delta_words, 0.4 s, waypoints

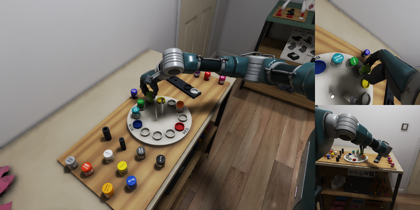R -39 528 599, 0 100 1, -73 -1 68, 22, tips 14 28 124, 24 65 126, 6 65 125, -10 42 56, -22 42 51. Base. Camera 609, -1 71 71, 100 1 0

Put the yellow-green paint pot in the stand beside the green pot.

R left 1 down 3 ccw 1 close 14t504526490i497484495m501489495r500500500l500500500 B499499500
